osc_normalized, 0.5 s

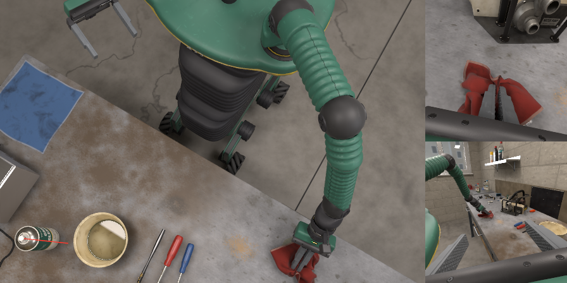R 333 -168 1214, 37 90 -21, 92 -33 19, 110. L 547 568 920, 67 10 -73, 13 -99 -1, 7. Camera 624 324 2240, -19 -13 -97, -53 85 0

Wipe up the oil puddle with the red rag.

[0.001, -0.009, -0.001, 0.000, 0.000, -0.001, -1.00, -0.449, -0.211, 0.000, -0.021, 0.061, 0.049, 0.88]
